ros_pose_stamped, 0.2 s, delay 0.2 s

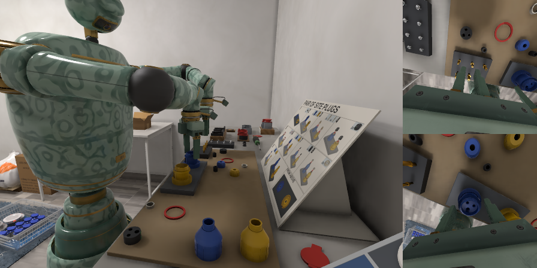R 403 63 76, 0 0 -100, 65 -76 0, 64. L 425 256 111, 1 0 -100, 0 -100 0, 20. Camera 572 -614 303, -19 96 -22, 98 19 -1
right_pose: {position: {x: 0.4032, y: 0.0626, z: 0.0757}, orientation: {x: -0.938, y: -0.346, z: 0.000, w: 0.002}}
right_gripper: {position: 0.0638}
left_pose: {position: {x: 0.4249, y: 0.2564, z: 0.1107}, orientation: {x: 1.000, y: -0.001, z: 0.003, w: 0.000}}
left_gripper: {position: 0.0198}

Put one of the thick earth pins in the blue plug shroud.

right_pose: {position: {x: 0.3984, y: 0.0129, z: 0.1400}, orientation: {x: -0.976, y: -0.220, z: -0.002, w: 0.002}}
right_gripper: {position: 0.0608}
left_pose: {position: {x: 0.4247, y: 0.2378, z: 0.1030}, orientation: {x: 1.000, y: -0.002, z: 0.003, w: 0.000}}
